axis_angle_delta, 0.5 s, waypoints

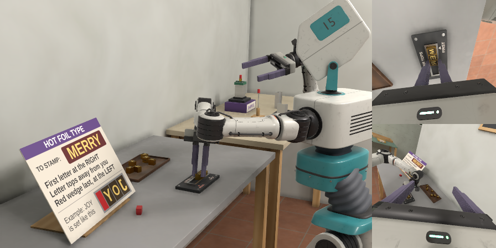R 396 73 399, 39 90 -22, 91 -33 26, 128. L 364 393 38, -14 21 -97, -92 -39 4, 25. Base. Camera -892 1556 644, 73 -64 -23, -66 -75 1

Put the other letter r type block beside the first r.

right position: 0.0 0.0 0.0
left position: 0.0 0.0 0.2; rotation: -0.52 0.67 0.53 0.1; gripper: 3.9
base: 0.0 0.0 0.0
